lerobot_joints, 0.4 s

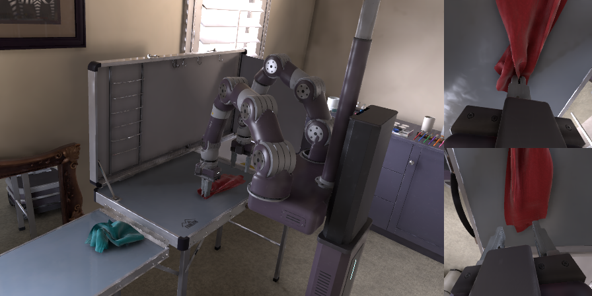R joints 5 32 25 107 0 16 -105, 405 -220 855, 0 0 -100, 99 17 0, 57. L joints -27 45 26 87 0 22 -62, 419 3 803, -1 0 -100, -100 -1 1, 2. Torso joints 713. Base. Camera -389 1166 1580, 51 -78 -37, -81 -58 11
{"right_j1.pos": 5.0, "right_j2.pos": 31.6, "right_j3.pos": 25.2, "right_j4.pos": 107.0, "right_j5.pos": 0.0, "right_j6.pos": 16.0, "right_j7.pos": -104.8, "right_grip.pos": 60, "left_j1.pos": -27.3, "left_j2.pos": 45.5, "left_j3.pos": 25.6, "left_j4.pos": 87.5, "left_j5.pos": 0.2, "left_j6.pos": 22.0, "left_j7.pos": -62.3, "left_grip.pos": 2, "t1.pos": 713.0, "forward.pos": 0.0, "left.pos": 0.0, "turn_left.pos": 0.0}

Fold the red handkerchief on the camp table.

{"right_j1.pos": 6.4, "right_j2.pos": 32.3, "right_j3.pos": 25.0, "right_j4.pos": 106.2, "right_j5.pos": -1.7, "right_j6.pos": 16.3, "right_j7.pos": -104.6, "right_grip.pos": 19, "left_j1.pos": -27.3, "left_j2.pos": 45.8, "left_j3.pos": 25.7, "left_j4.pos": 87.3, "left_j5.pos": 0.1, "left_j6.pos": 21.7, "left_j7.pos": -62.2, "left_grip.pos": 0, "t1.pos": 712.7, "forward.pos": 0.1, "left.pos": -0.1, "turn_left.pos": 0.0}
